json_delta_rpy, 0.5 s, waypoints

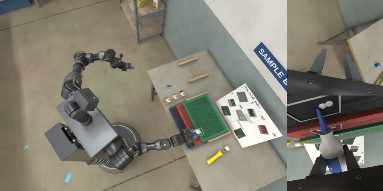R 587 -455 839, 86 -30 -41, 32 95 -2, 36. L 569 329 875, 56 -10 -82, 45 -80 41, 40. Base. Camera 156 -376 2161, 23 30 -92, 75 -66 -3

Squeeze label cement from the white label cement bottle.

{"right": {"position": {"x": -7.5, "y": -17.8, "z": 6.8}, "grip": 0.00}, "left": {"position": {"x": 0.1, "y": 0.2, "z": -0.1}}, "base": {"forward": -0.2, "left": 0.0, "turn_left": 0.0}}
